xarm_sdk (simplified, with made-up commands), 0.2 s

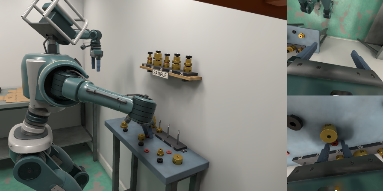R 466 -167 16, 35 3 -94, -8 100 0, 37. L 303 286 313, 0 0 -100, 0 100 0, 110. Base. Camera -48 -1029 494, 46 85 -25, 88 -47 6
right.set_servo_cartesian([466.3, -166.7, 16.0, 180.0, 20.3, -175.5])
right.set_gripper_position(288)
left.set_servo_cartesian([302.6, 286.3, 312.7, -180.0, 0.0, -180.0])
left.set_gripper_position(850)
base.move(0.0, 0.0, 0.0)

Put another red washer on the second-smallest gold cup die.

right.set_servo_cartesian([466.3, -166.4, 15.5, 179.9, 20.4, -175.6])
right.set_gripper_position(2)
left.set_servo_cartesian([302.6, 286.2, 312.7, -180.0, 0.0, -180.0])
base.move(-0.1, 0.0, 0.0)
